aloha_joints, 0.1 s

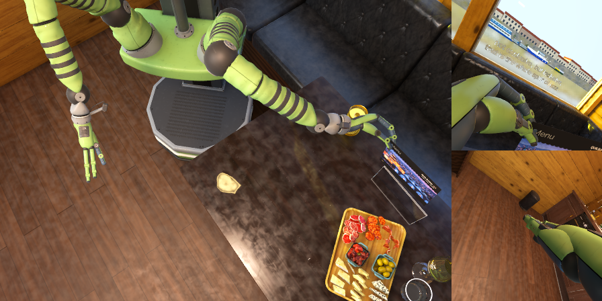R joints -14 25 -12 126 -135 16 104, 606 -223 121, 14 -23 -96, 93 36 5, 31, tips 63 122 85, 27 162 112, 4 174 119. L joints -14 55 -84 104 88 -25 41, 476 838 276, 46 81 -37, 83 -54 -15, 0, tips 15 -36 146, 23 -49 143, 6 -49 144. Torso joints 404. Camera 1044 463 1417, -37 -12 -92, -18 98 -6
[-0.242, 0.953, -1.467, 1.819, 1.541, -0.431, 0.710, 0.00, 0.015, -0.036, 0.146, 0.023, -0.049, 0.143, 0.006, -0.049, 0.144, -0.252, 0.428, -0.212, 2.193, -2.360, 0.285, 1.808, 0.26, 0.063, 0.122, 0.085, 0.027, 0.162, 0.112, 0.004, 0.174, 0.119, 0.404]

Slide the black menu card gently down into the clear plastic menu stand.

[-0.236, 0.959, -1.463, 1.819, 1.536, -0.431, 0.722, 0.00, 0.016, -0.047, 0.145, 0.022, -0.044, 0.141, 0.006, -0.044, 0.142, -0.253, 0.429, -0.212, 2.193, -2.360, 0.285, 1.808, 0.26, 0.063, 0.123, 0.085, 0.027, 0.162, 0.112, 0.004, 0.173, 0.119, 0.404]
